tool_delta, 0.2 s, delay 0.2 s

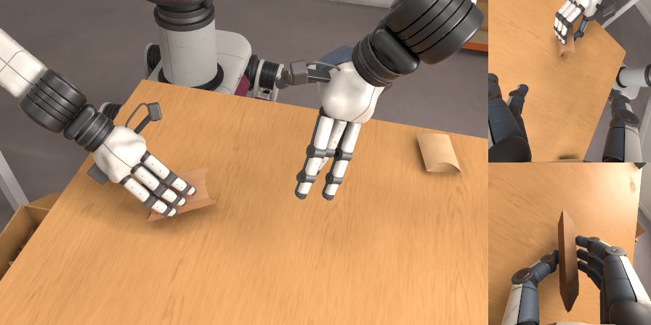R -113 586 476, 71 68 -20, 25 -50 -83, 20, tips 0 -20 145, 23 17 147, 0 18 146, -23 17 146. L 70 432 473, -51 83 22, -16 -34 93, 126, tips 0 76 145, 23 -103 129, 0 -74 146, -23 -102 129. Camera 643, 0 73 68, 100 0 0

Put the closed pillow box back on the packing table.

R486487518502499499485t500507498i500497499m500495498r500497499 L500500500t500500500i500500500m500500500r500500500
